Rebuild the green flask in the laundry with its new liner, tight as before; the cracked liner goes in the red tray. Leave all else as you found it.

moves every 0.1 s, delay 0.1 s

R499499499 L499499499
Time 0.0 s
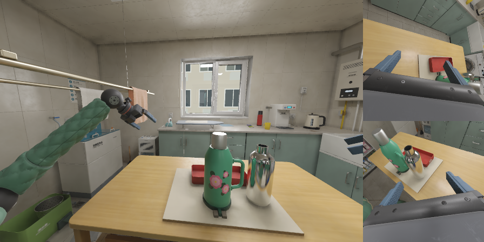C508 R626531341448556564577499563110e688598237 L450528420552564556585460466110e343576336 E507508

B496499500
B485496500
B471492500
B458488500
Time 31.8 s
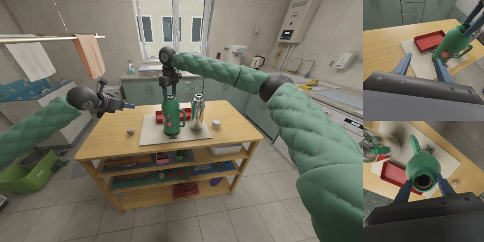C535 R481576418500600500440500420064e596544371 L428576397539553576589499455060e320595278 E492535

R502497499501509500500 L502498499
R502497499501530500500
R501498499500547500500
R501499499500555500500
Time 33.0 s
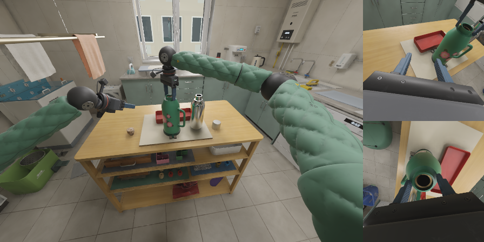C535 R481575418500600500445500583064e596541370 L428576397539553576589499455060e320595279 E492535

R501499499500556500500
R501499499500555500500e495496501
R501498499501556500500
R502497499501556500500
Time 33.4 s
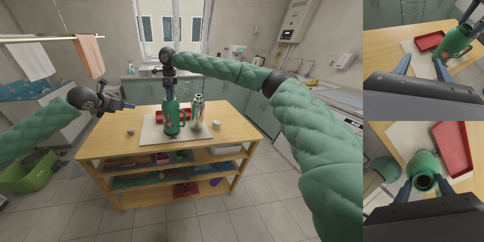C535 R481576418500600500522500597064e596539370 L428576397539553576589499455060e320595278 E492535

R502499498500556500500
R501499499500555500500
R501499499500556500500
R501498499500555500500
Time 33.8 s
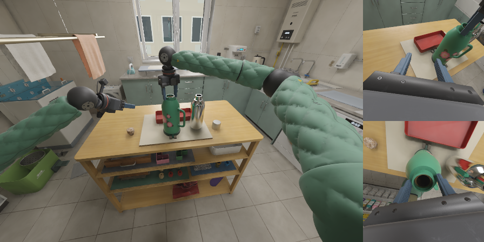C535 R481576418500600500586500550064e597537369 L428576397539553576589499455060e320595278 E492535

R501498499500548500500e495497501
R501498498500525500500
hold
R501499499500501500500
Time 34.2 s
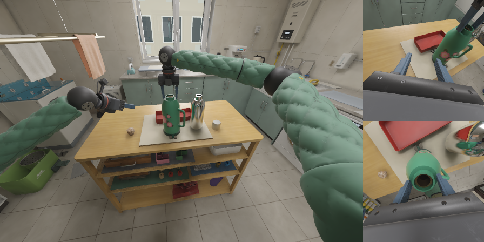C535 R481575418500600500600500499064e597535369 L428577397539553576589499455060e320595278 E492535

R501499500500500500460
R501499499500500500460
R502499499501500500460
R502499499501500500460
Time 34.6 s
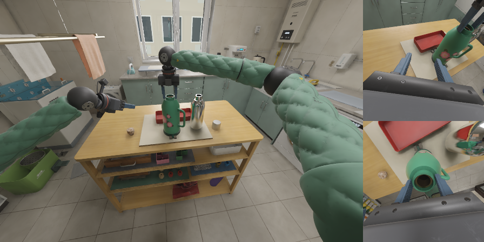C535 R481576418500600500600500498052e597535369 L428577397539553576589499455060e320595278 E492535

R501499499500500500490
R501499499500500500490
R501499499500491500490
R501499499500470500500
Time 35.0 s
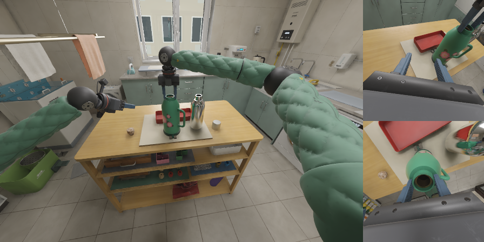C535 R481576418500600500600500499052e597535369 L428577398539553576589499455060e320595278 E492535

R501499499500453500500
R501499499500446500500
R501499499500445500500
R501499499500444500500e495505502
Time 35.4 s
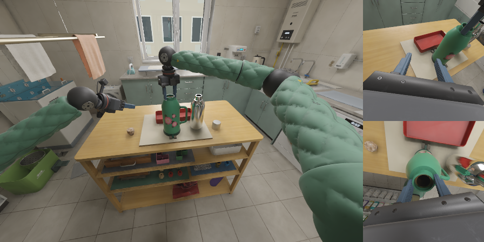C535 R481576418500600500579500562052e597537370 L428577398539553576589499455060e320595279 E492535

R502499499500444500500
R502499499500445500500
R501499499500445500500
R501499499500444500500
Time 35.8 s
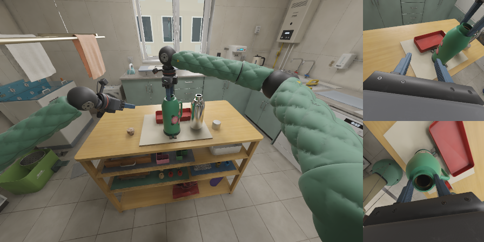C535 R481575418500600500508500600052e597539370 L428577398539553576589499455060e320595279 E492535

R501500499500445500500
R501500499500445500500
R501500499500444500500
R501500499500445500500
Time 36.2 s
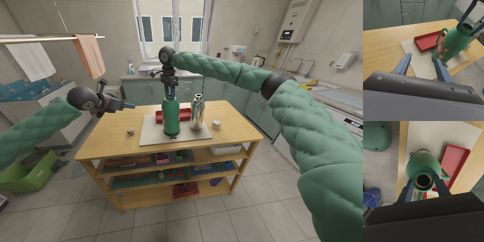C535 R481575418500600500433500574052e596541370 L428577398539553576589499455060e320595279 E492535

R501500499499445500500e494504502
R502500499499445500500
R502500499500445500500
R501500499500444500500
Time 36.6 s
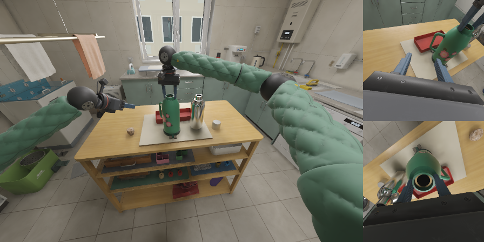C535 R481575418500600500400500501052e596542370 L428576398539553576589499455060e320595279 E492535

R501501499500446500500
R501501499500445500500
R501500499500453500500
R501498499500474500500
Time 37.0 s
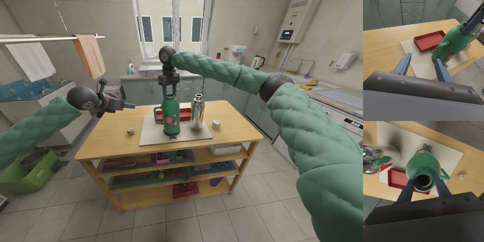C535 R481575418500600500429500429052e596544371 L428576398539553576589499455060e320595279 E492535

R502495499500492500500
R502492498
R501492498500500500500
R501494498
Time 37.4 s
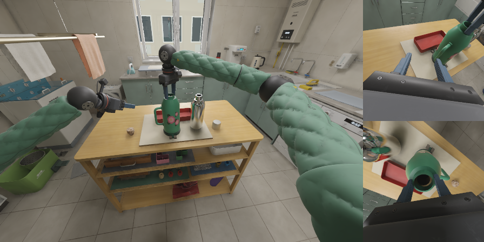C535 R481573418500600500440500420052e596544370 L428576397539553576589499455060e320595278 E492535

R501496499
hold
hold
R502490499
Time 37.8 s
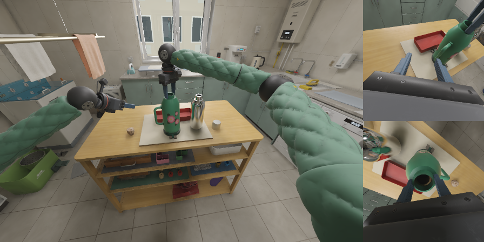C535 R481573418500600500440500420052e595543371 L428576397539553576589499455060e320595278 E492535

R502479499
R501465499e492481500
R500456498e492463497
R501447498e490459496
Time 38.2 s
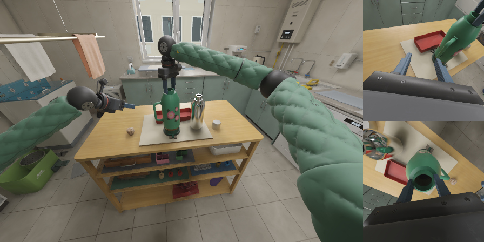C535 R481563418500600500440500420052e595539370 L428577397539553576589499455060e320595278 E492535

R501443499e487467497
R501443499e486465495
R501445499e486458492 L503499500
R502442499e484463493 L509497501
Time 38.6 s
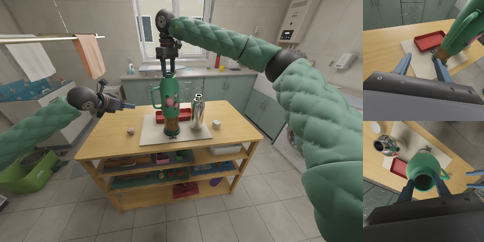C535 R481540418500600499440500420052e592521368 L428577397539553576589499455060e320595278 E492535

R503443498e483472495 L517494502501500500500
R508446496501502500500e489464489 L530493505
R515451492501505500500e498465486 L540491508
R530463484501511501500e517479486 L548488509501500500500
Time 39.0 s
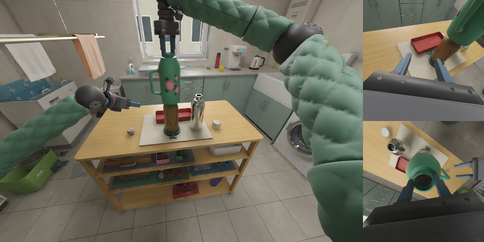C535 R483518417501600500438500421052e590505363 L437575399539552576589499455060e325597285 E492535

R543482478500515501500e533486483 L551488509
R551492475500517500500e543485477 L554488510501500500500
R551496473500518500500e544492478 L553488510
R550499472500519500500e543501481 L548488509
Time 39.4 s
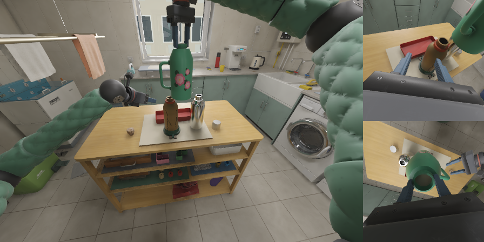C535 R500511408500600501423501437052e604495353 L458570404539551576589500455060e338600304 E492535

R548500473499518500500e540506482 L542490508501500500500
R547499474500518500500e540499475 L532492506
R547499474500518500500e540493469 L521495503
R548497472500518500500e540498469 L510495500
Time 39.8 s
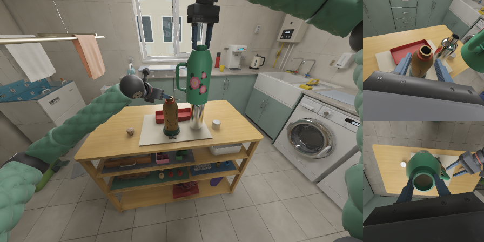C535 R520511398500600501408500460052e624494341 L473567408539551577589500455060e351600319 E492535

R548498472500518500500e538507473
R545499475500517500500e534511477 L499499499
R539498478500515500500e529511480
R530499483499512500500e521509485
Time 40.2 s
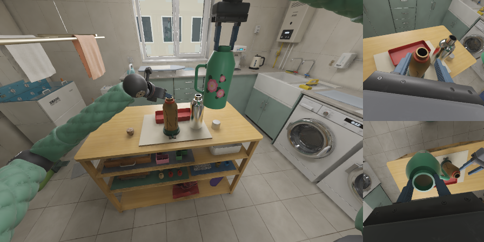C535 R540511387500600501401500485052e642495327 L475567408539551577589500455060e353600322 E492535

R520499488499508500500
R509498493500504500500
hold
hold
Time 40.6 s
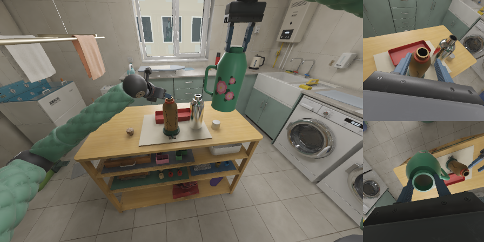C535 R548512383500600500400500495052e649498321 L475567408539551577589500455060e353600321 E492535

hold
hold
hold
R498498498 L499498498
R497497498 L497498498
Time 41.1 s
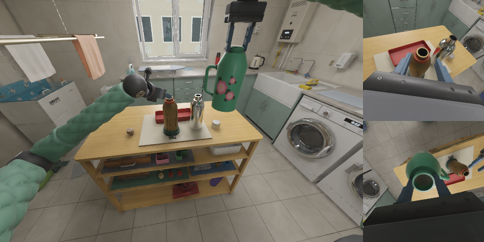C535 R548512383500600500400500495052e650498321 L475567408539551577589500455060e353600321 E492535

R497497498
hold
hold
R499498498
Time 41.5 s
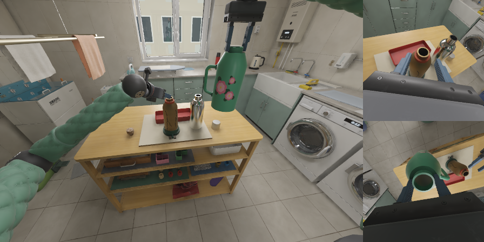C535 R547512383500600500400500495052e650497321 L474567408539551577589500455060e353600321 E492535

L501500501
L503504506
L507508513
L510513521
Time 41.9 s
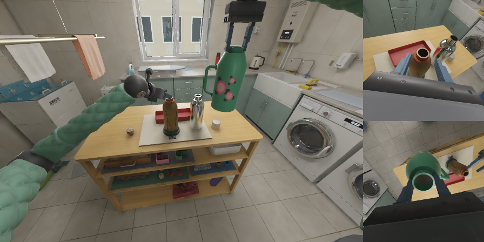C535 R547512383500600500400500495052e650497321 L476568410539551577589500455060e354600322 E492535

L512515524
L510512520501500499500
L507508513
L504505507
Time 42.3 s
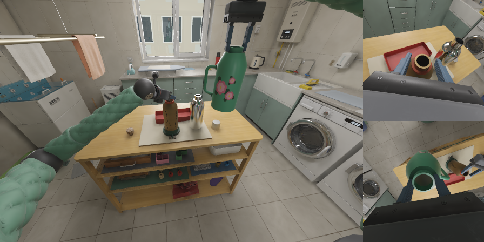C535 R547512383500600500400500495052e649497321 L480575420539550577589500455060e359602325 E492535

L501501503
hold
hold
L499498499500500500478
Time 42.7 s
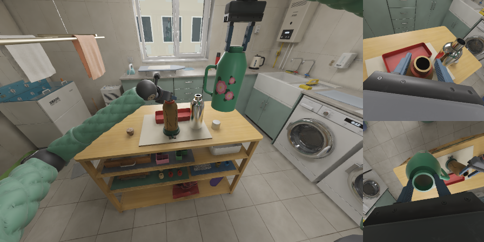C535 R547512383500600500400500495052e649497321 L481576421539550577589500455060e360604325 E492535

hold
hold
hold
hold
L499491498
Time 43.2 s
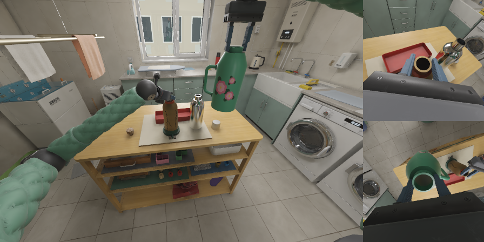C535 R547512383500600500400500495052e649497321 L481576421539550577589500455041e360603325 E492535

L499482498e507495507
L500467499
L500457501
L501460517501499500500
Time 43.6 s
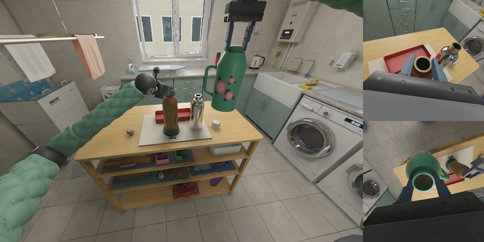C535 R547512383500600500400500495052e650497320 L481567421539551577589500455041e362600328 E492535

L503472535
L505487547e526492519
L505493553500499499500
L506498554
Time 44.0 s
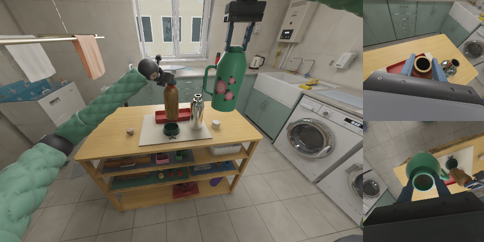C535 R547512383500600500400500495052e649497321 L483557437538550577589500455041e368592335 E492535

L505499552501499500500
L505504547501499500500
L504512540
L502523523e518513505
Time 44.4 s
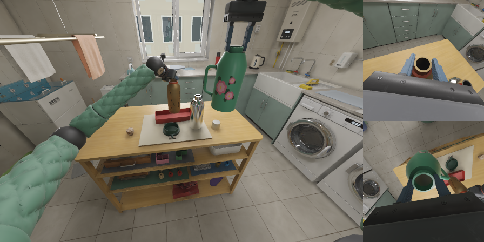C535 R547512382500600500400500495052e649497320 L486559459538550578590500456041e378588342 E492535

L499531508e510521499
L498533500
L498526498
L500517498
